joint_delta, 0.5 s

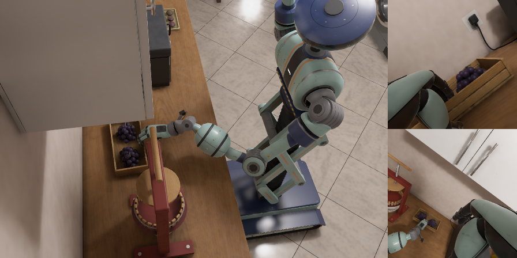R joints 167 2 -94 44 -59 116 -132, 315 -3 734, 0 0 -100, 100 0 0, 96, tips 15 -12 123, 21 106 124, 4 106 125, -13 107 122. L joints 39 7 -40 82 -9 -57 42, 714 44 33, 43 -2 -90, -90 6 -43, 36, tips 15 -22 124, 21 -74 126, 4 -72 126, -12 -72 121. Torso joints 461. Camera 731 1001 1450, -13 -57 -81, -98 17 4

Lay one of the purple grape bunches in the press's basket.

R501500500499500500500500 L470520490580497450507499t500502501i499504499m501500499r500498501
